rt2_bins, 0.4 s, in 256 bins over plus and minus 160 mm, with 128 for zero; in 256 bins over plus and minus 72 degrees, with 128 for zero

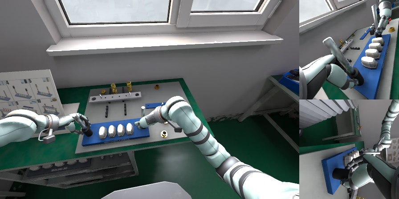R 422 -38 71, 51 14 -85, -26 97 1, 23, tips 12 20 105, 20 57 105, 4 56 105. L 428 219 75, -12 -27 -96, -86 51 -4, 21, tips 13 -20 105, 21 -56 107, 5 -52 105. Base. Head -9 41. Camera 149 -12 551, 64 -12 -76, -16 -99 2

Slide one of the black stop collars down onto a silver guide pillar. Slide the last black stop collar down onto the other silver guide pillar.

0 122 127 139 128 128 128 160 129 125 128 128 133 128 128 133 128 130 131 140 128 128 128 165 128 133 128 127 123 128 128 124 129 128 128 128 128 128
